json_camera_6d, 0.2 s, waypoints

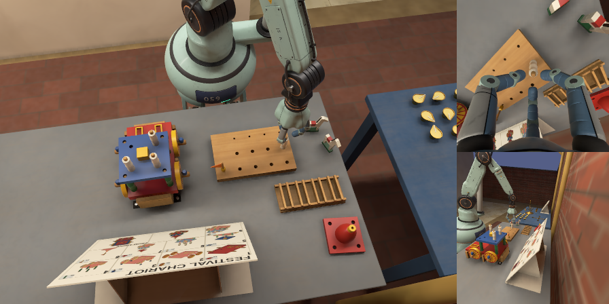R 174 -57 994, 1 46 89, 48 78 -40, 29, tips 0 -23 147, 20 12 146, -20 11 146. Base. Camera 968, -1 -46 -89
{"arm": {"position": [0.174, -0.057, 0.994], "rotation": [0.878, -0.428, 0.213, 0.478, 0.780, -0.403], "gripper": 0.029, "thumb": [0.000, -0.023, 0.147], "index": [0.020, 0.012, 0.146], "middle": [-0.020, 0.011, 0.146]}, "base": [0.000, 0.000, 0.000]}

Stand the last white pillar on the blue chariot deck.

{"arm": {"position": [0.174, -0.056, 0.994], "rotation": [0.878, -0.428, 0.214, 0.479, 0.780, -0.402], "gripper": 0.029, "thumb": [0.000, -0.023, 0.147], "index": [0.020, 0.011, 0.147], "middle": [-0.019, 0.011, 0.147]}, "base": [0.000, 0.000, 0.000]}
